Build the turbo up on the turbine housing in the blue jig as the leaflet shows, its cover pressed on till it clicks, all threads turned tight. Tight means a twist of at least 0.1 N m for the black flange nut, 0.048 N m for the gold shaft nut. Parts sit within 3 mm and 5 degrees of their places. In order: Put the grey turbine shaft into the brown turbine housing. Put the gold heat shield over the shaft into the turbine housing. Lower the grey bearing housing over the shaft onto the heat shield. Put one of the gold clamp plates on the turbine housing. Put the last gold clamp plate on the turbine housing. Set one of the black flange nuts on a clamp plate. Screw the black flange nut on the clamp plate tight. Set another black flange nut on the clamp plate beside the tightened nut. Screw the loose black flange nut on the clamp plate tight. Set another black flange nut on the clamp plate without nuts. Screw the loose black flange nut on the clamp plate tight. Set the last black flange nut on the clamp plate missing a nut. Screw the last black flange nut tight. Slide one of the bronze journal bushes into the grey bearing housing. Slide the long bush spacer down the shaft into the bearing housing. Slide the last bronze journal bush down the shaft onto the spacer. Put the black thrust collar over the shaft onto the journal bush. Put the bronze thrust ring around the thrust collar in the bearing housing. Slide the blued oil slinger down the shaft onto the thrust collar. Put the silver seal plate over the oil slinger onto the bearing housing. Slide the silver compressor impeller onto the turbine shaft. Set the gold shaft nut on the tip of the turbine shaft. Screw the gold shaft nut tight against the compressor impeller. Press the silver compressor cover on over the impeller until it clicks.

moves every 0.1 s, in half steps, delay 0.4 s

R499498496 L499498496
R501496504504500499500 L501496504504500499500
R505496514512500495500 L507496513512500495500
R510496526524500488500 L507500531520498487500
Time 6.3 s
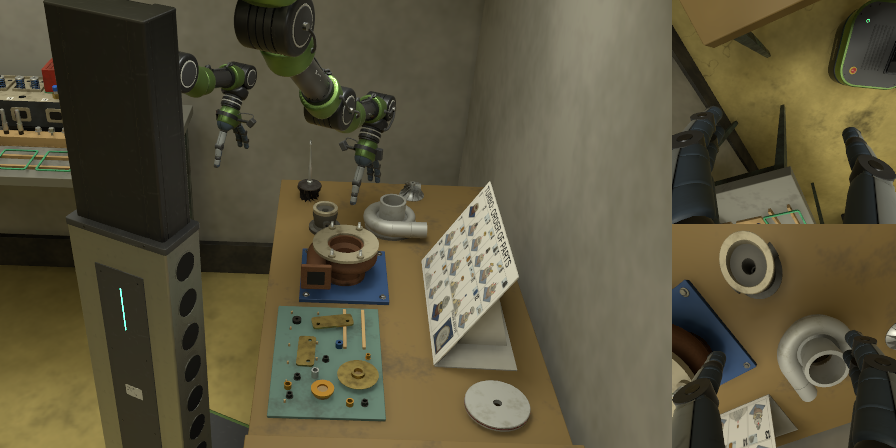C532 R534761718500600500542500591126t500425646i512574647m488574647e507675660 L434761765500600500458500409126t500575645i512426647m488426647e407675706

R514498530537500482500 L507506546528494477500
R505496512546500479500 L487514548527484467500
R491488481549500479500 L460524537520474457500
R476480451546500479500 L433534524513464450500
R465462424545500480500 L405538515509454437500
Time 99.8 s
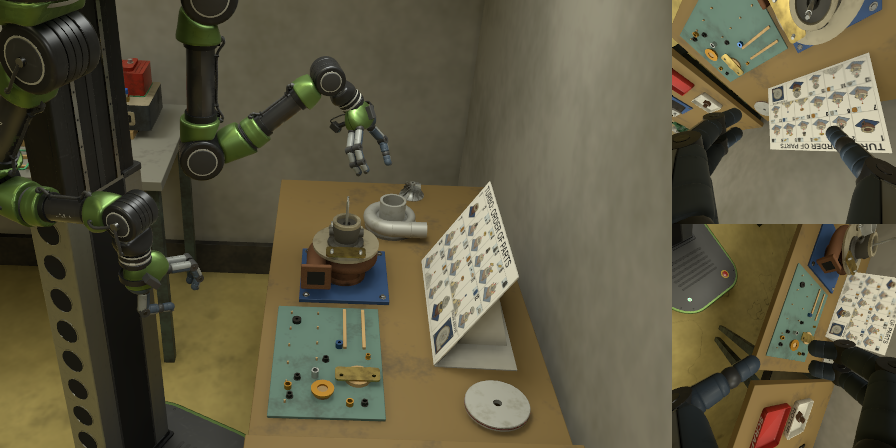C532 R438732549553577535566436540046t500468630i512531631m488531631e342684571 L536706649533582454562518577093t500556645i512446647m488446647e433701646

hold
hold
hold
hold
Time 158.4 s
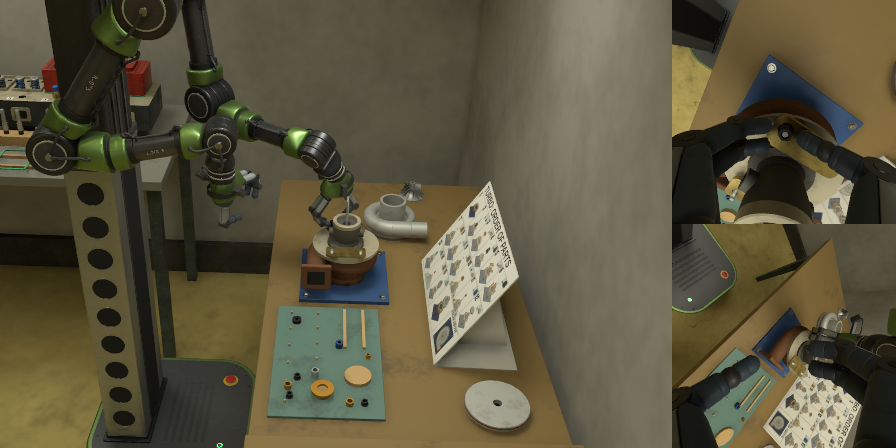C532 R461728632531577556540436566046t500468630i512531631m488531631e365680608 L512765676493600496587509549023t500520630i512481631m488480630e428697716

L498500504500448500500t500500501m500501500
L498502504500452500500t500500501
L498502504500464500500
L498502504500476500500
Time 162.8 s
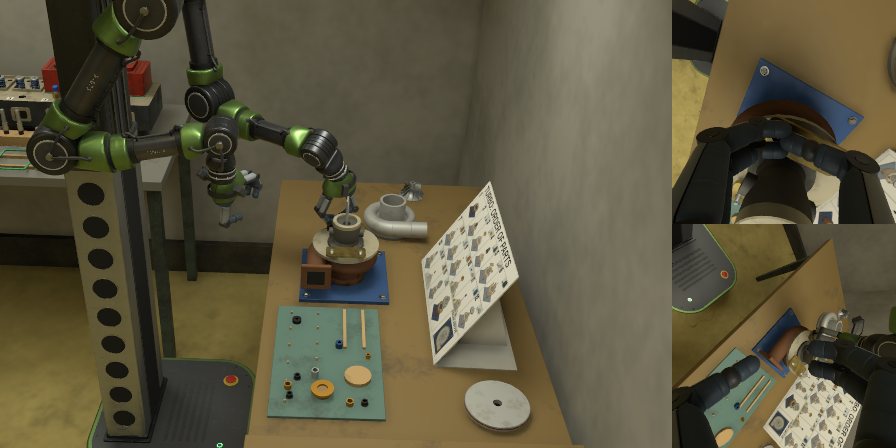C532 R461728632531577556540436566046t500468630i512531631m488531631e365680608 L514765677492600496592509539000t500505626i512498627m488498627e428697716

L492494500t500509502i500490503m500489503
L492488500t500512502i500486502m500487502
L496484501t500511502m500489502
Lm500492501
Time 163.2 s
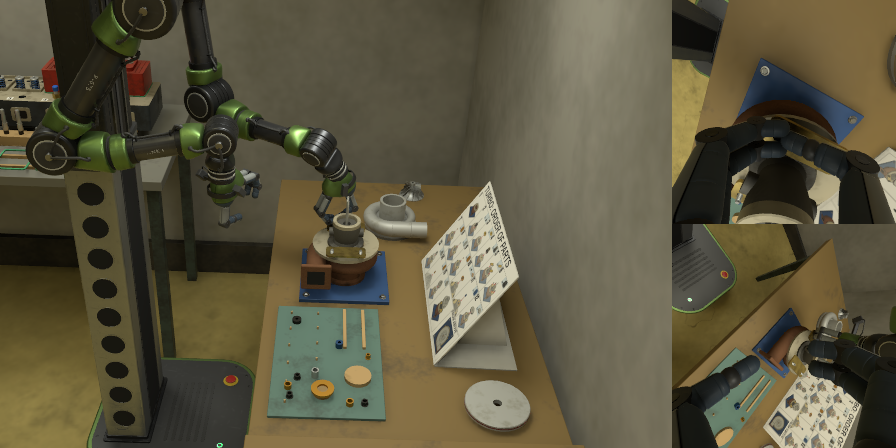C532 R461728632531577556540436566046t500468630i512531631m488531631e365680608 L513765677492600496592508539000t500506627i512496628m488496628e428697716

L499492501m500497500
Lt500501500
hold
hold
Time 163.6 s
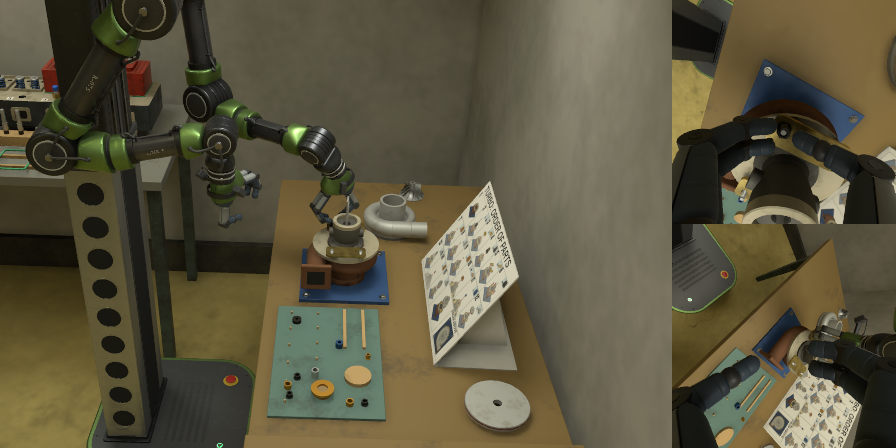C532 R461728632531577556540436566046t500468630i512531631m488531631e364681608 L512763677492600496592509539017t500518630i512484630m488483630e427698716

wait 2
Lt500498499i500501500m500501500
Lt500494497i500504499m500504499
Lt500497498i500502499m500502499
Lt500500501i500500501m500500501
L499500501500496500500i500499501m500499501
L499502501500490500500
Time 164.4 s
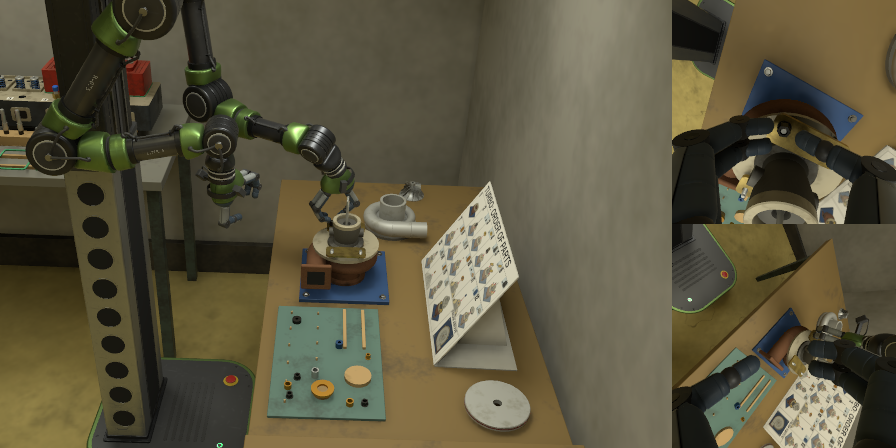C532 R461728632531577556540436566046t500468630i512531631m488531631e365680608 L512763677492600496592509539021t500519630i512482630m488482630e427698717

L500504500500478500500
L500508500500464500500t500501500
L500510500500454500500
L499512501501450499500
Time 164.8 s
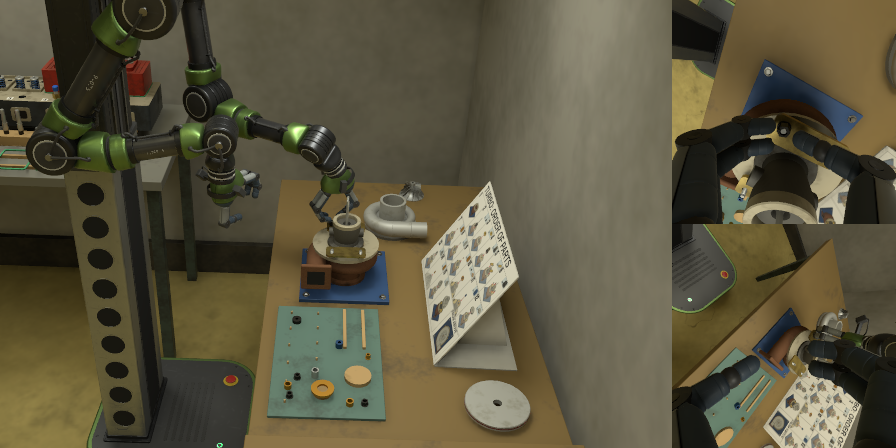C532 R461728632531577556540436566046t500468630i512531631m488531631e365680608 L512763677492600496591509540017t500517629i512484631m488483631e427698717

L500510500501454499500
L499508501500466500500
L500506500500478500500
L499502501
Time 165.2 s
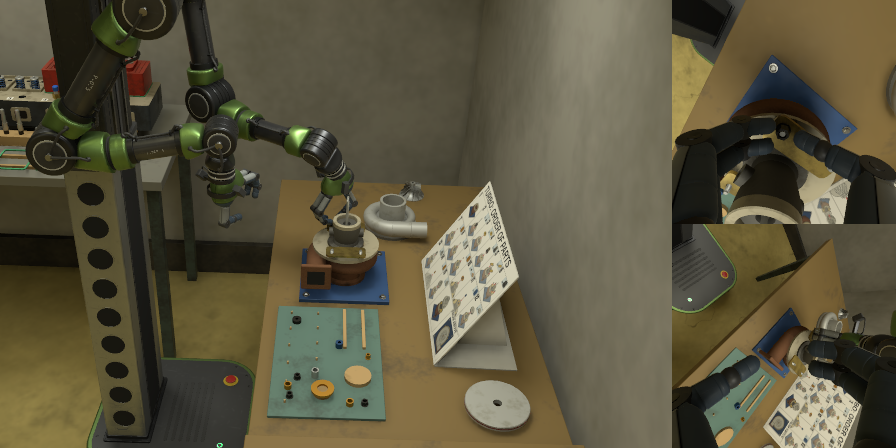C532 R461728632531577556540436566046t500468630i512531631m488531631e365680608 L513764677493600495581509558018t500518630i512484631m488483631e429697715

hold
hold
hold
Lt500495500i500505500m500505500
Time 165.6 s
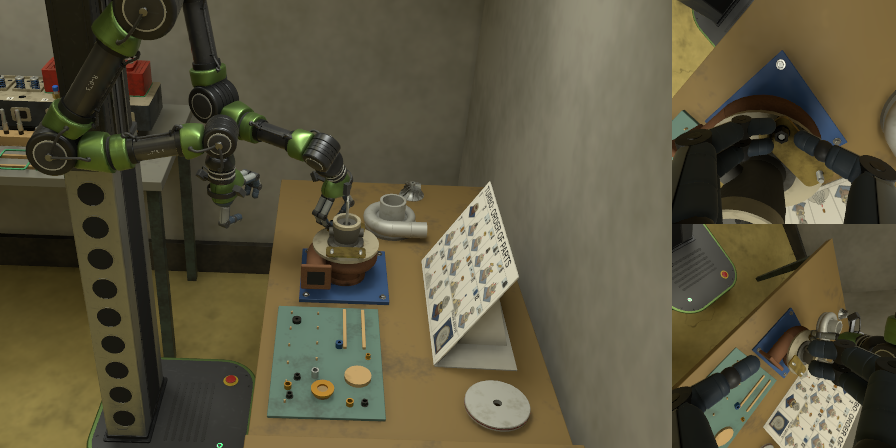C532 R461728632531577556540436566046t500468630i512531631m488531631e365680608 L513766677495600494568508573018t500518629i512484631m488483631e431697714

hold
Lt500495500i500505500m500505500
Lt500495500i500505500m500505500
Lt500495500i500505500m500505500
Lt500497500i500505500m500505500
Lt500501500i500503500m500506500
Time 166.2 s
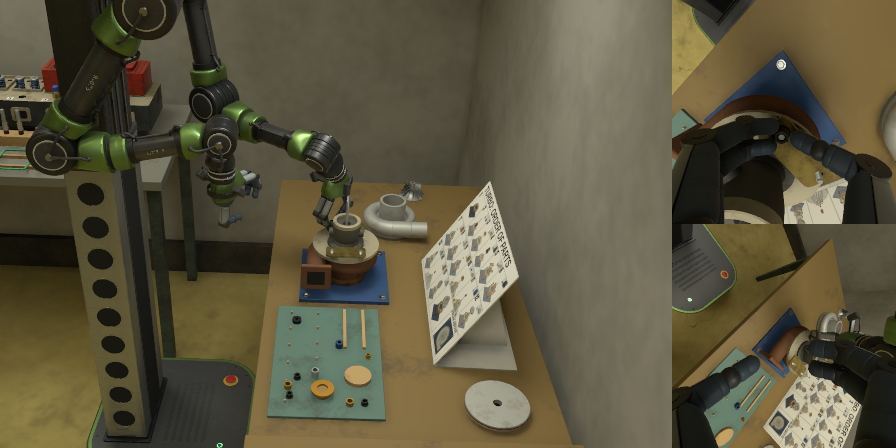C532 R461728632531577556540436566046t500468630i512531631m488531631e365680608 L513766677495600494567508574010t500514629i512487631m488487631e432697713

Lt500499499i500501499m500501499
Lt500496498i500502498m500502498
Lt500493496i500503497m500502497
Lt500494497i500503498
hold
Lt500496498
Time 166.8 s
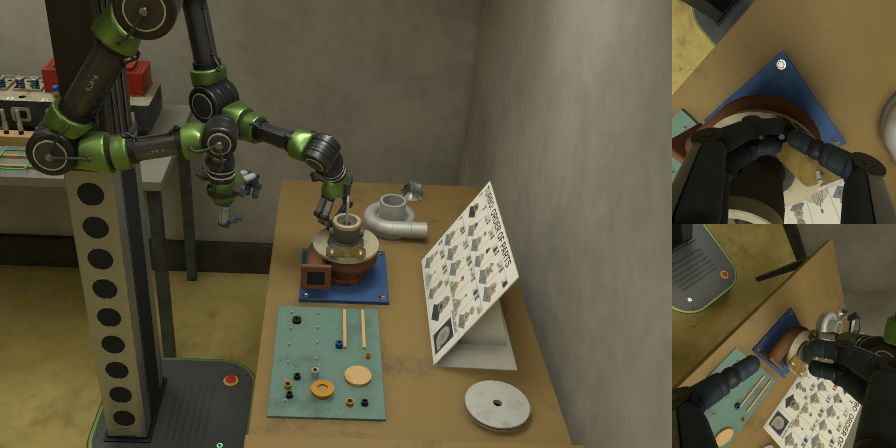C532 R461728632531577556540436566046t500468630i512531631m488531631e365680608 L513766677495600494567508573004t500512630i512492631m488491631e432697713

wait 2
L497500500t500493496i500506497m500506497
L497502500500502500500t500490493i500508495m500508495
L497502500500512500500t500489493i500509495m500509495
L500502500500524500500
L500502500500532500500t500488492i500510495m500509495
L500502500500536500500i500511494m500510495
L500502500500536500500m500509495
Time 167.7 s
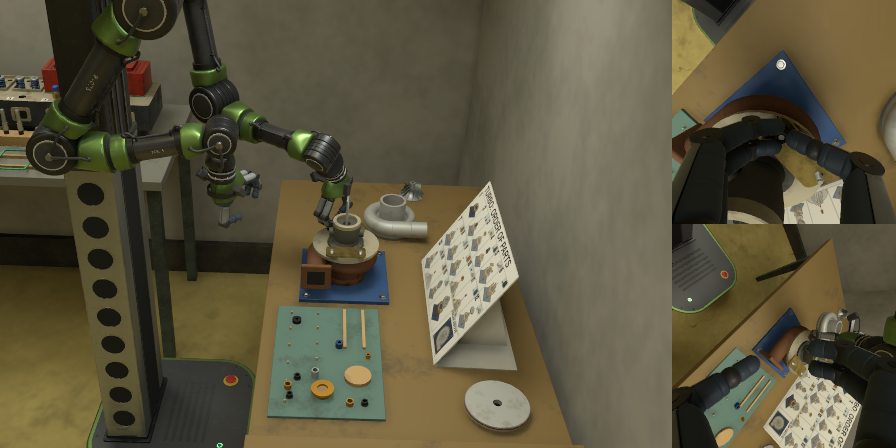C532 R461728632531577556540436566046t500468630i512531631m488531631e365680608 L513766677494600494567508573002t500510629i512492630m488491631e432697713

L499502499500536500500
L497500500501536499500i500510494
L497500500501536499500
L497500500501526499500
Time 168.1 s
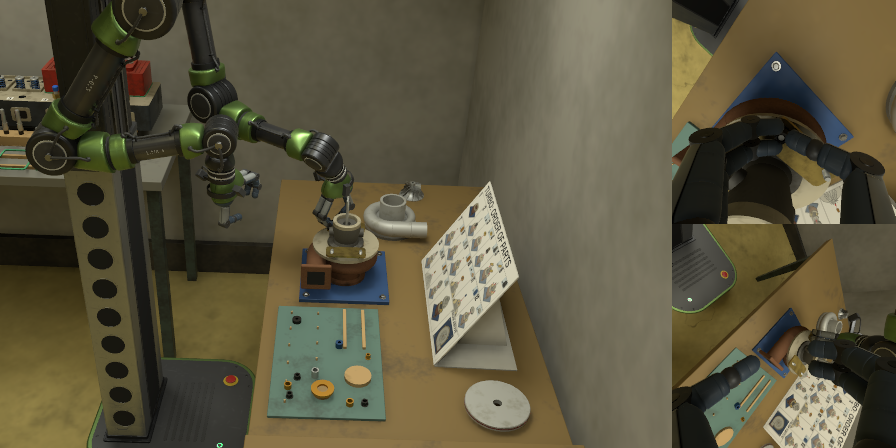C532 R461728632531577556540436566046t500468630i512531631m488531631e365680608 L513766677493600495578509562002t500510629i512491631m488492630e430697714

hold
Lt500491495i500503499
Lt500495499i500501501m500501500
Lt500498500i500499502m500499501
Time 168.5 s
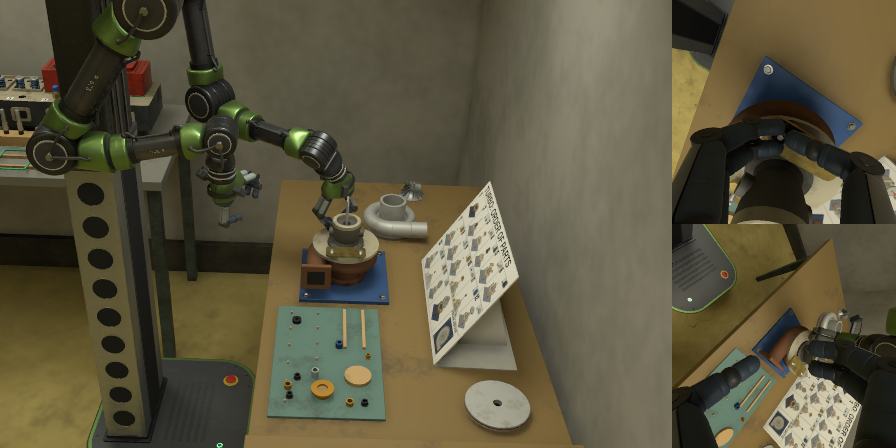C532 R461728632531577556540436566046t500468630i512531631m488531631e365681608 L513766677492600496589508544000t500509628i512493630m488493630e428697716

Lt500499501i500498502m500498502
L490498498t500502501i500495502m500495502
L490492498t500509503i500488503m500489503
L492486500t500513503i500484503m500485503
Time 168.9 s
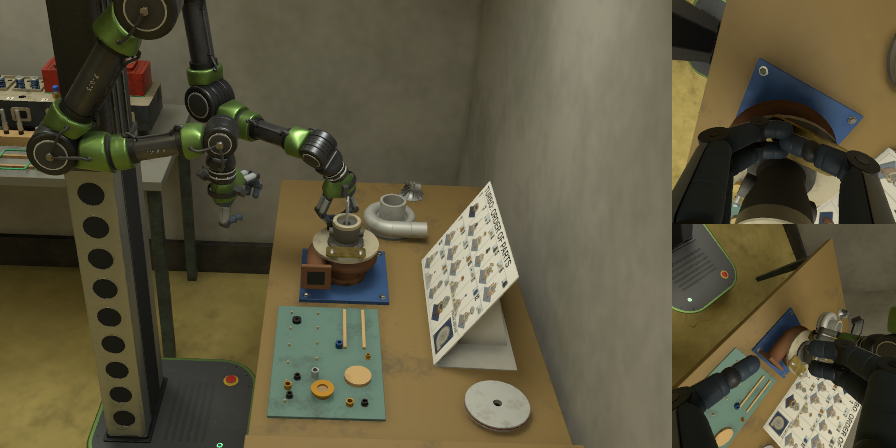C532 R461728632531577556540436566046t500468630i512531631m488531631e365680608 L514766677493600497592508538000t500505625i512499626m488498627e428697716

L494484500t500512503i500486503m500486503
Lm500492501
Lm500497500
Lt500501500i500499500
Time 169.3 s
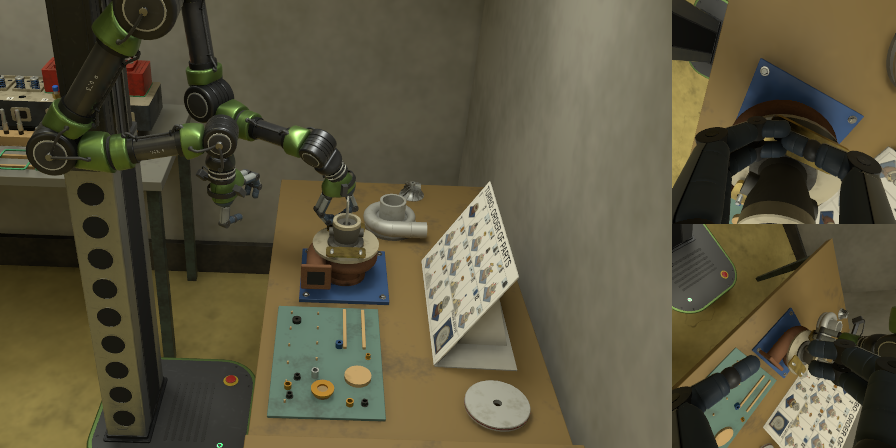C532 R461728632531577556540436566046t500468630i512531631m488531631e365681608 L513765677493600497592508538000t500508627i512495628m488494628e428697716

hold
L500498500
hold
hold
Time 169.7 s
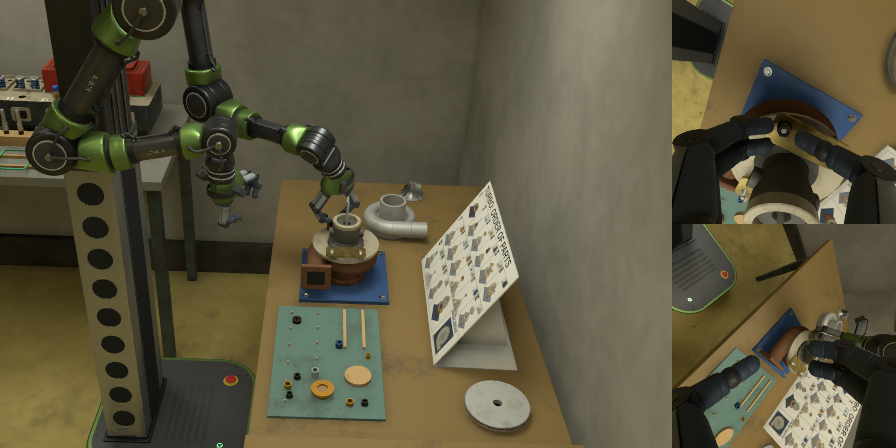C532 R461728632531577556540436566046t500468630i512531631m488531631e364681608 L512763677492600497592508539021t500520630i512482631m488482631e427698716

hold
Lt500499500
Lt500496498i500503499m500502499
Lt500499500i500501500m500501500
hold
L499500501
L499500501499494501500
L499502501499484501500
L499506501500470500500
L499508501499458499500
L499510501499450499500
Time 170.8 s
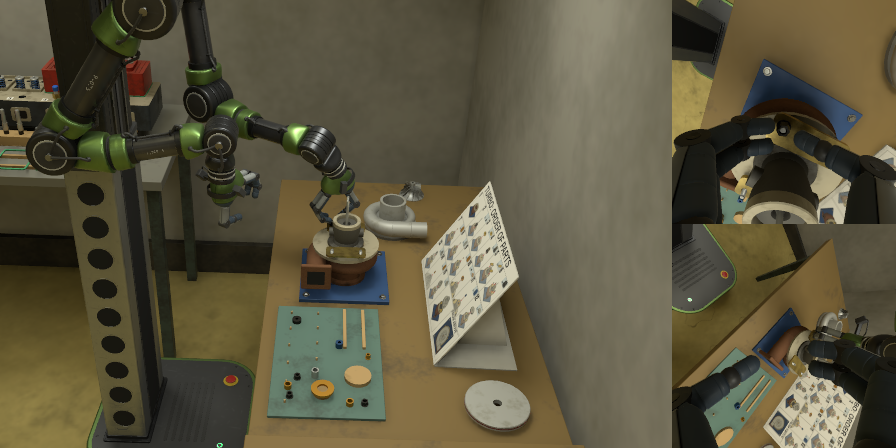C532 R461728632531577556540436566046t500468630i512531631m488531631e365680608 L513763677492600497592508539018t500518630i512483631m488483630e427697716

L499510501500450500500
L500508503500460500500
L497506503500472500500
L499504501
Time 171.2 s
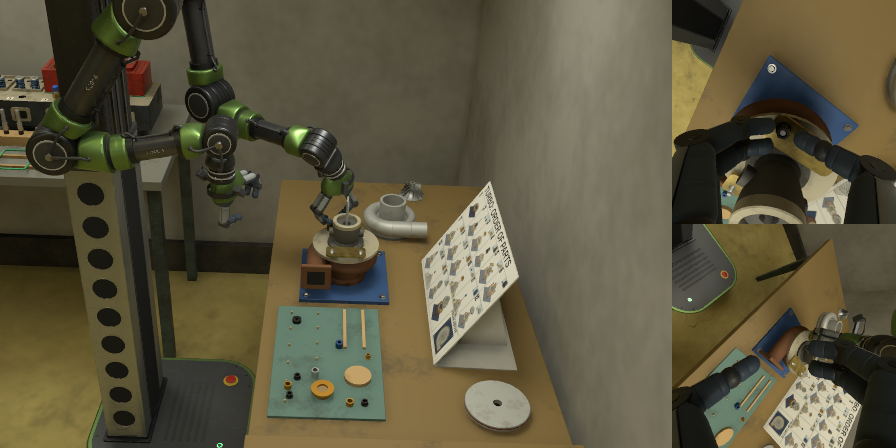C532 R461728632531577556540436566046t500468630i512531631m488531631e365680608 L513764677493600495583509555018t500518630i512483631m488483630e429697715

hold
hold
hold
Lt500495500i500505500m500505500
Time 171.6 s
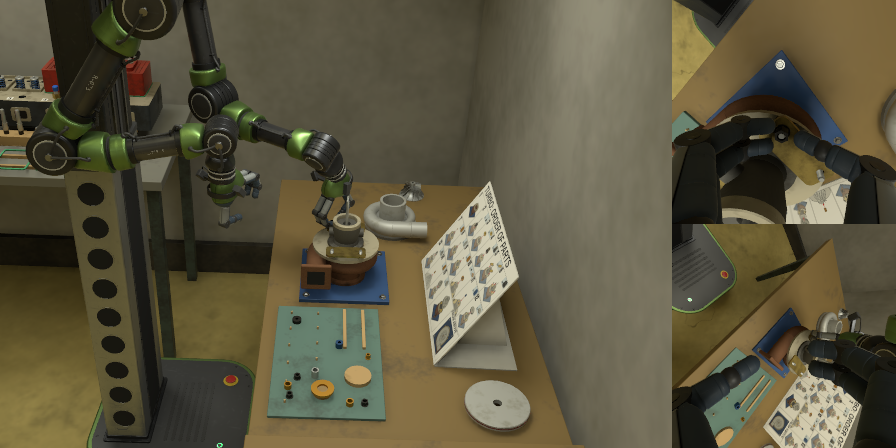C532 R461728632531577556540436566046t500468630i512531631m488531631e365680608 L513765677495600493568509572018t500518630i512483631m488483630e431697714

hold
Lt500495500i500505500m500505500
L499498501t500495500i500505500m500505500
Lt500495500i500505500m500505500
Lt500497500i500505500m500505500
Lt500501500i500505500m500505500
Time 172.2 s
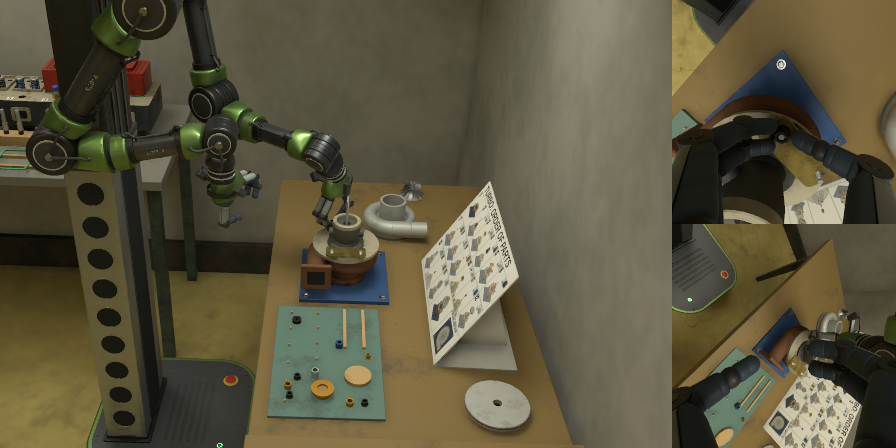C532 R461728632531577556540436566046t500468630i512531631m488531631e365680608 L513766677495600493568509573012t500515630i512486631m488486631e431697714

Li500500499m500506499
Lt500496498i500501499m500502499
Lt500493496i500502498m500502497
Lt500492496i500503498
